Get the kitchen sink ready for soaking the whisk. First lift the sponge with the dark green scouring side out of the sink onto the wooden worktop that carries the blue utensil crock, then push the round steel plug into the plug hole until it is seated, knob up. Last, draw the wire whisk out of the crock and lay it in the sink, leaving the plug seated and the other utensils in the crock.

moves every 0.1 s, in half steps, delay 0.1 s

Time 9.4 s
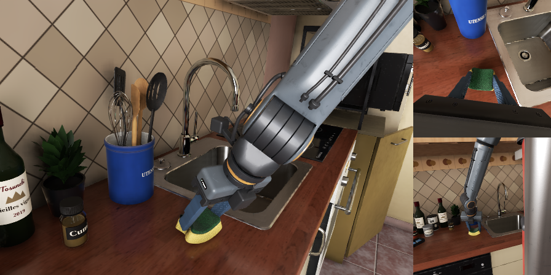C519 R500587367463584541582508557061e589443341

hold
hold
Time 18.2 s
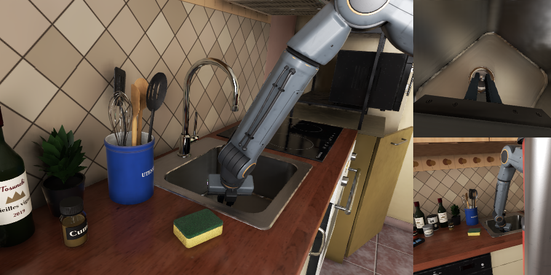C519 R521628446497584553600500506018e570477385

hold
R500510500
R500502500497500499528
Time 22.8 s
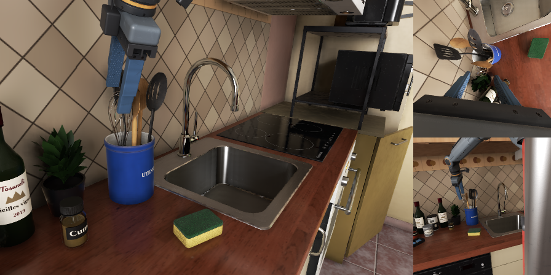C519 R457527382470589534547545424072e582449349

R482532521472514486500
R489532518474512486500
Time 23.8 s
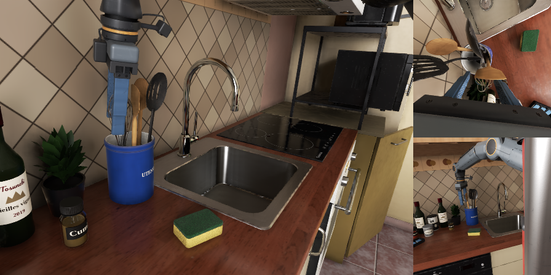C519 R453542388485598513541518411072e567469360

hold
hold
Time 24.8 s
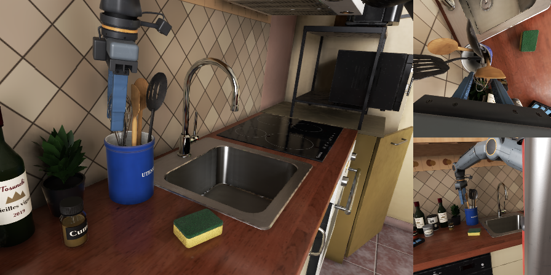C519 R453541388485598513541518411051e567469360

R498450488509500497500
R497456486517502494500
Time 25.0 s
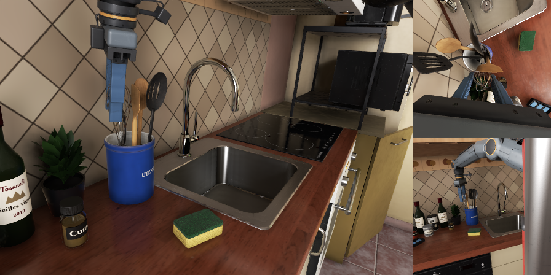C519 R453536387486598514541519411050e567469359

R498464482521504493500
R496472476523504494500
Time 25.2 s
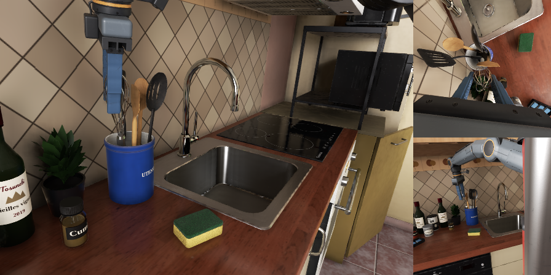C519 R453531386489597521541524412050e566470357

R499476471525502494500
R500480468526502495500
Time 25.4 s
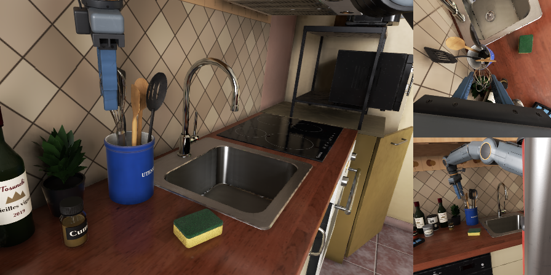C519 R453528383491595529540530414050e564473353

R497484467527502497500
R498478463525500500500
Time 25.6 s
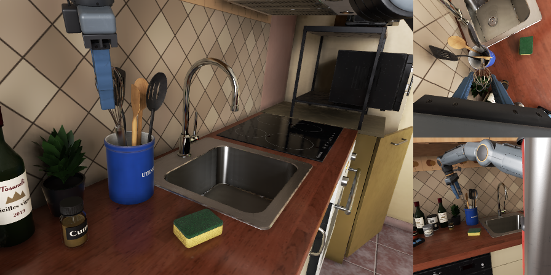C519 R452527380493592538540538417050e562475349

R499480458525498500500
R503476453527496499500
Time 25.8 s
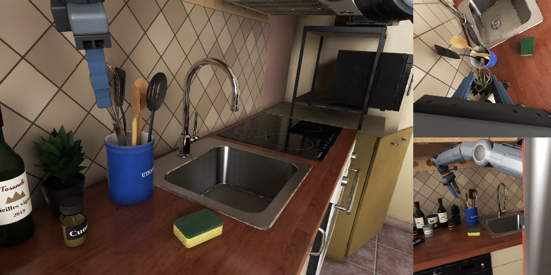C519 R452525376493588547541545421050e562476344

R506474449526494502500
R512470443525490504500
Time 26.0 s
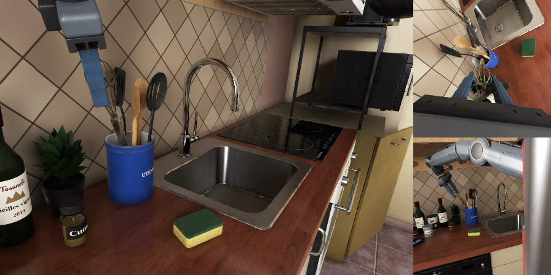C519 R452522371492583555542553426050e562475339

R521468438521486506500
R531470437512482504500
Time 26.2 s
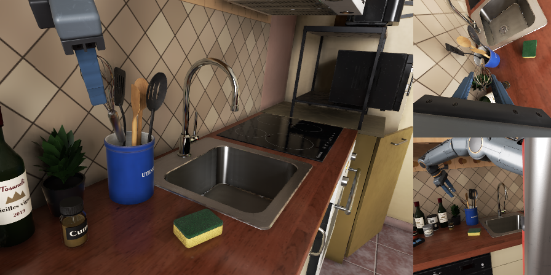C519 R454519365488578562544560433050e565470334

R540478442503480501500
R553486457497482497500
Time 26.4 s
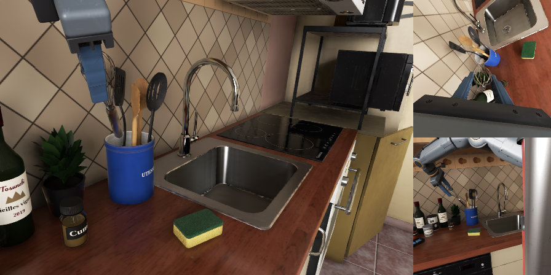C519 R457516358482575563547563438050e572462331

R559500474494486494500
R566514501493490492500
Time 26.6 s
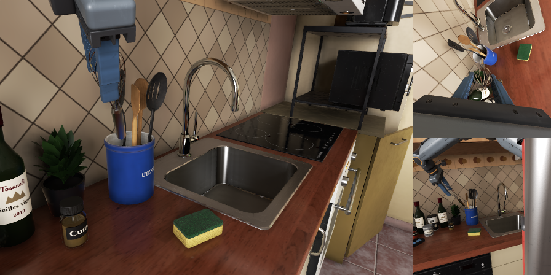C519 R463516354479577561552561440050e579454330

R566524522496492489500
R566534539497494486500
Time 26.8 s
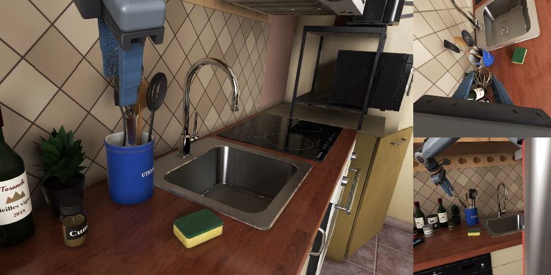C519 R469518354479579558556558441050e585447331

R560536545499496485500
R547532545500498487500
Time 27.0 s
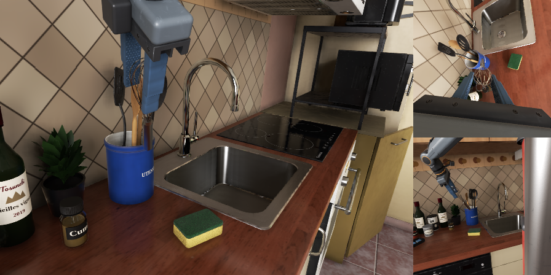C519 R476522359482580557560555442050e590443333

R533522535501498491500
R517512520
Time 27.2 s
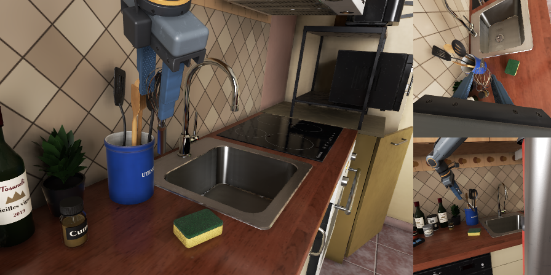C519 R480525363485581557563552442050e592441335

R506502506
hold
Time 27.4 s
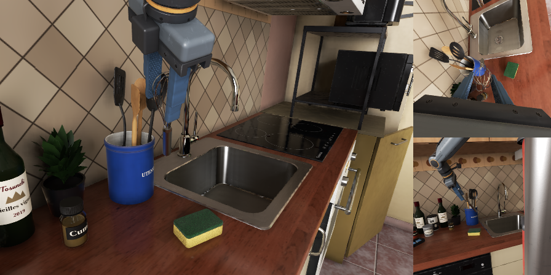C519 R482526365485581557563552442050e593440336

hold
R511506513501500497505
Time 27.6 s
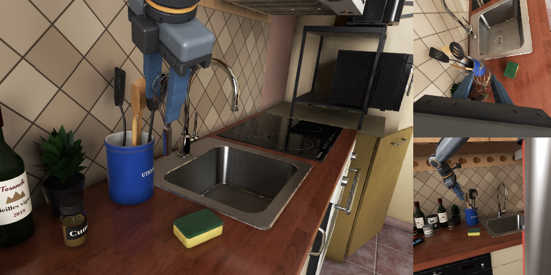C519 R482526365486581557563552442050e593440336

R524516528502500493500
R542532549502500489500
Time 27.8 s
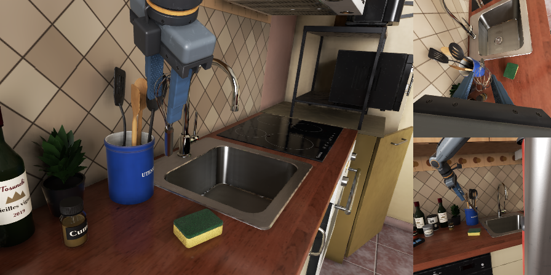C519 R483527366487581557564551443050e593440337

R553542564501498485500
R562550576501498483500
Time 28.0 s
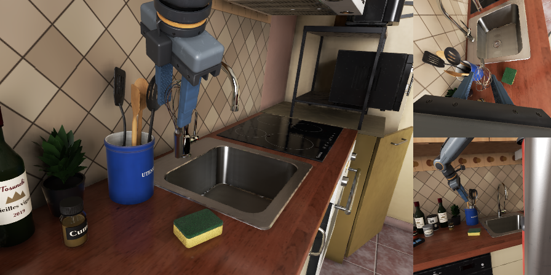C519 R488531372490581557566548443050e594439338

R562552578500498481500
R560554579500500481500
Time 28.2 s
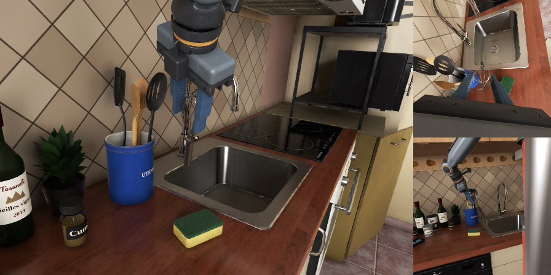C519 R494536380495582557570544444051e595438341

R560554579498500482500
R560554579497500480500
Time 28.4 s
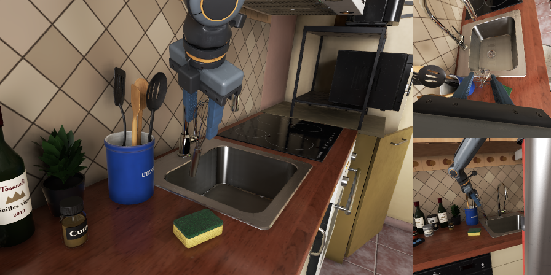C519 R500542388500583556573539443051e595438345

R560556579496500480500
R560558579496500480500
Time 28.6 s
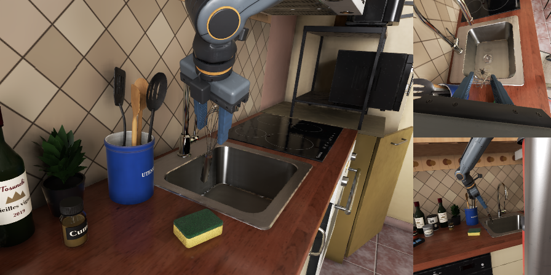C519 R507548396506583555575532443051e595438348

R560558579496500480500
R558560578494500481500
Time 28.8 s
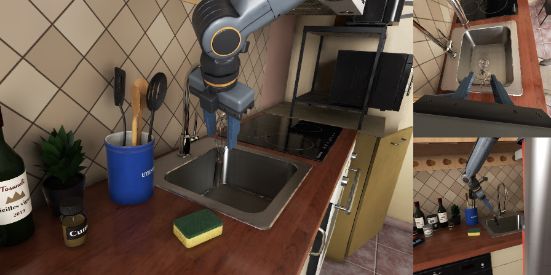C519 R513554405512584553578526442051e594439352

R557562576492500482500
R557564574492500482500
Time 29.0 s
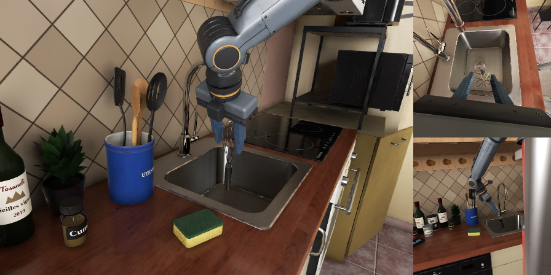C519 R519561413518584551579519442051e592441357

R553568571492500482500
R550574566492500484500
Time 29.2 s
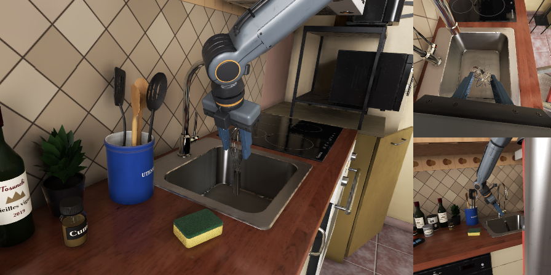C519 R525568420523585548580511441051e590444362

R545580559491502486500
R532580544492502490500
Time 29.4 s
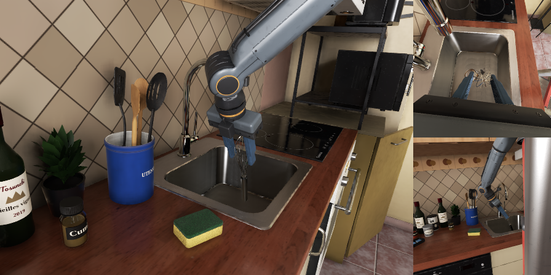C519 R530576427528585545580505441051e587448367

R520578527496500495500
R506572506497498499500
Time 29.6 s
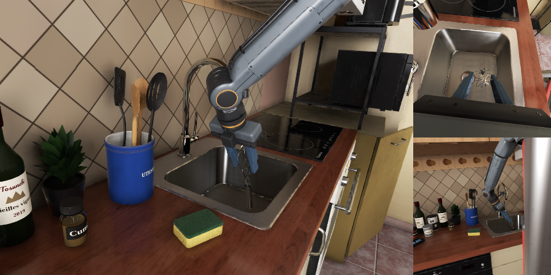C519 R533585431531585542580500440051e584452372

R494564489493500504500
R478568472485502511505
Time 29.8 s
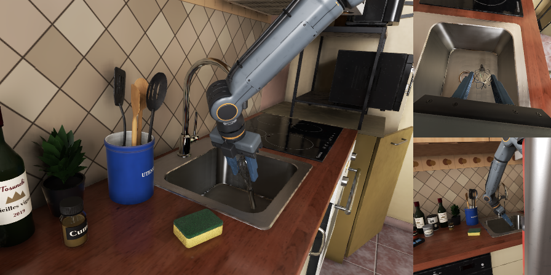C519 R533592431531585542580500441051e581456374

R466570456479502518500
R462576450474500522500
